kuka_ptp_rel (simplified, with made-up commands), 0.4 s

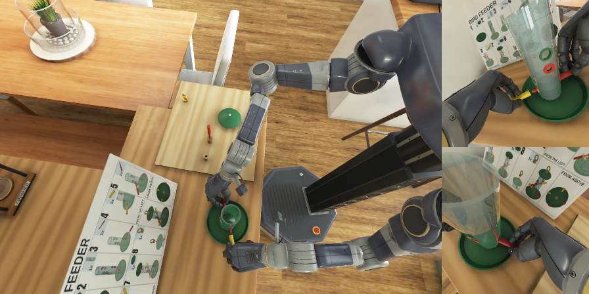R joints 18 67 -88 81 55 -59 67, 518 63 38, -25 33 -91, 97 15 -21, 7, tips 15 35 124, 22 56 126, 4 58 126, -12 51 122, -28 53 109. L joints 79 13 -77 113 16 -65 12, 495 212 43, 22 -18 -96, -97 -9 -21, 7, tips 16 -36 125, 22 -57 126, 4 -58 125, -12 -53 121, -28 -55 109. Torso joints 573. Base. Camera 560 207 829, -7 -42 -91, -99 10 3

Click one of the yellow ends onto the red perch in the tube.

R: GRIP(0.0)
L: PTP_REL {A1 -1.42, A2 -0.12, A3 -0.13, A4 0.07, A5 -0.87, A6 -0.08, A7 0.91}
L: GRIP(0.0)
